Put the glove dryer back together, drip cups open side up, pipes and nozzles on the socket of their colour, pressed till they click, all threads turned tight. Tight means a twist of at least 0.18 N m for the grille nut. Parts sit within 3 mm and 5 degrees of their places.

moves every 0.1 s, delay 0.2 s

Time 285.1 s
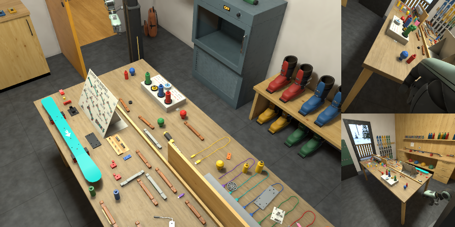C545 R384825826500600500529500404040t519515641i519597642m508552590r486549580e355789935

B446504434
B445504432
B444504432
B444504432
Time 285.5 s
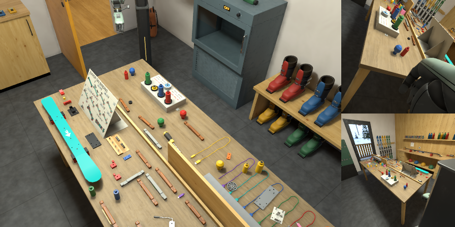C545 R391825832500600500508500400040t519515641i519597642m508552590r486549580e387789945

B443504432
B443504432
B444504432
B445504433
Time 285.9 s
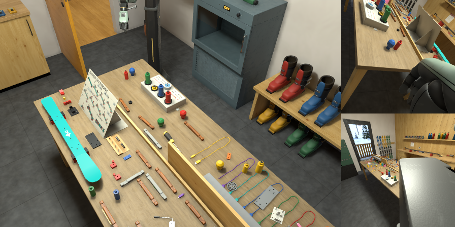C545 R401825837500600500486500401040t519515641i519597642m508552590r486549580e421789948

B444504434
B444504434
B445504434
B446504435
